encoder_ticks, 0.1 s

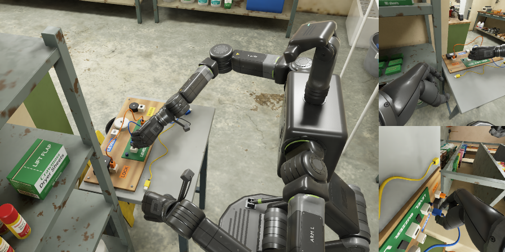R joints 85 21 -92 90 35 -35 -14, 611 59 933, 82 -1 -57, -1 100 -2, 6, tips 16 31 124, 16 59 125, 7 44 67, -10 42 59, -22 41 53. L joints 124 94 -110 116 107 -53 32, 415 330 1036, -1 -57 -82, -100 1 0, 23, tips 15 -20 125, 15 -74 126, 7 -43 74, -10 -40 66, -21 -39 60. Torso joints 262. Base. Camera 219 808 1910, 15 -66 -74, -98 -22 -1
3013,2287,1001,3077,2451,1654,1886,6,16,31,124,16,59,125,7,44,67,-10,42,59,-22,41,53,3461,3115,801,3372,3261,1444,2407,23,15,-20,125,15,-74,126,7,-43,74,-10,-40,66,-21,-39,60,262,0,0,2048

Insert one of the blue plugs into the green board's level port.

3006,2287,1000,3074,2444,1657,1887,0,16,36,122,17,54,124,7,44,66,-10,42,58,-21,41,53,3461,3115,801,3373,3261,1444,2407,23,15,-20,125,15,-74,126,7,-43,75,-10,-40,65,-21,-39,60,262,0,0,2048
